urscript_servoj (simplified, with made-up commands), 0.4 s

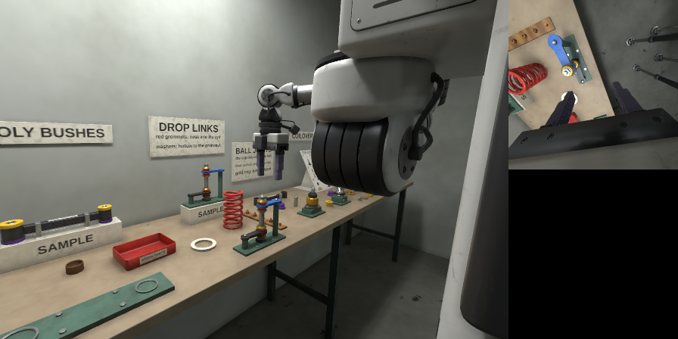R joints 97 110 -82 119 -69 87 124, 574 -231 997, -1 -1 -100, -98 19 1, 70. Torso joints 620. Base. Camera 137 324 1119, 66 -73 -15, -74 -67 2
servoj([1.7005, 1.9196, -1.4341, 2.0828, -1.2046, 1.5245, 2.1601])
rq_move(92)
set_torso([0.620])
set_base([0.000, 0.000, 0.0000])

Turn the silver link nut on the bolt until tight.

halt
